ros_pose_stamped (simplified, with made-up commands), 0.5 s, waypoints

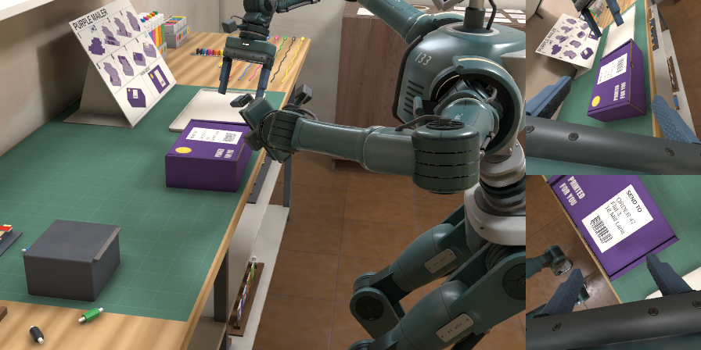R 508 -89 154, 14 38 -92, 94 -33 0, 86. L 433 163 164, 42 -85 -31, -60 0 -80, 110. Base. Camera 235 1382 615, 13 -90 -41, -99 -16 3
right_pose: {position: {x: 0.5077, y: -0.0895, z: 0.1536}, orientation: {x: -0.799, y: -0.565, z: -0.168, w: 0.117}}
right_gripper: {position: 0.0863}
left_pose: {position: {x: 0.4332, y: 0.1632, z: 0.1636}, orientation: {x: 0.395, y: -0.706, z: 0.587, w: 0.033}}
left_gripper: {position: 0.1099}
base: {forward: 0.0000, left: 0.0000, turn_left: 0.000}

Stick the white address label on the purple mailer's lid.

right_pose: {position: {x: 0.4749, y: -0.1899, z: 0.1911}, orientation: {x: -0.881, y: -0.423, z: -0.192, w: 0.091}}
right_gripper: {position: 0.1100}
left_pose: {position: {x: 0.4332, y: 0.1632, z: 0.1635}, orientation: {x: 0.396, y: -0.706, z: 0.587, w: 0.032}}
base: {forward: 0.0000, left: 0.0002, turn_left: 0.000}
